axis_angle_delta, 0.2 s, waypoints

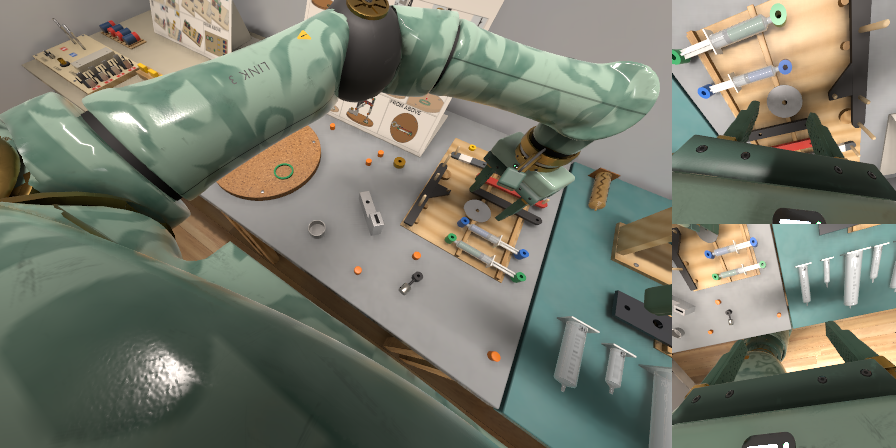R 347 -222 256, 0 0 -100, 0 -100 0, 110. L 560 -80 55, 1 -1 -100, 51 86 0, 66. Base. Head 34 63. Camera 180 35 436, 37 26 -89, 57 -82 0

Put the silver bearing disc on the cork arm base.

right position: 0.0 0.0 0.0
left position: 0.0 0.0 0.1; rotation: -0.90 -0.44 0.00 0.3
base: 0.0 0.0 0.0
head: -0.1 -0.1
